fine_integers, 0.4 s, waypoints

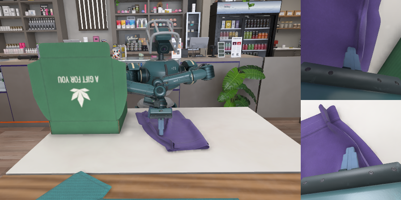R 552 -166 24, 48 -13 -87, -26 -97 0, 0. L 305 -163 18, -7 -24 -97, -26 -93 25, 0. Base. Camera 1387 -432 472, -92 24 -30, 25 97 -2
55183,-16626,2410,29498,-3917,7760,0,30531,-16317,1826,28690,-3936,-530,0,0,0,0

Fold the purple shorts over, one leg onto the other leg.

55396,-16546,3210,29493,-3931,7749,0,30452,-16403,2227,28759,-3954,-458,1100,8,2,-1
